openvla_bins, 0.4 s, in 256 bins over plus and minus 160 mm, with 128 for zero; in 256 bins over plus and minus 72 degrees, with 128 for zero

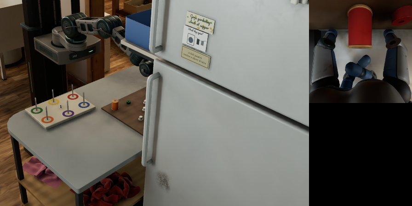R 137 36 1657, 61 75 -24, 76 -64 -7, 50, tips 0 -92 158, 92 0 158, 0 -23 94, 20 0 124. Camera 988, 7 -84 -54

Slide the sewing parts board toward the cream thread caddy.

112 118 142 128 128 128 81 128 128 128 129 128 128 128 128 128 128 128 127
